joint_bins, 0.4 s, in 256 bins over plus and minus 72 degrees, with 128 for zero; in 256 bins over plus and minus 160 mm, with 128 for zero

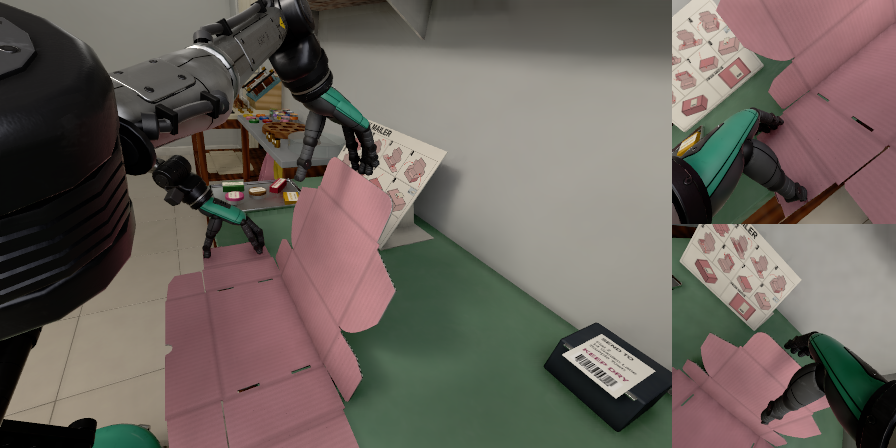R joints 81 16 -69 78 48 -79 47, 602 16 286, 0 0 -100, 98 18 0, 96, tips 15 -13 123, 21 106 124, 4 107 125, -13 107 122, -28 104 102. L joints 17 55 -41 104 37 -39 32, 466 221 16, 2 -14 -99, -98 21 -6, 96, tips 15 14 122, 21 -106 124, 4 -106 125, -13 -107 122, -28 -104 102. Torso joints 316. Base. Camera 375 -423 457, 43 76 -49, 89 -44 9

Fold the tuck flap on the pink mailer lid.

121 138 128 159 126 114 143 255 128 128 128 128 128 128 128 128 128 128 128 128 128 128 128 128 128 128 128 128 128 128 239 128 128 128 128 128 128 128 128 128 128 128 128 128 128 128 128 128 128 128
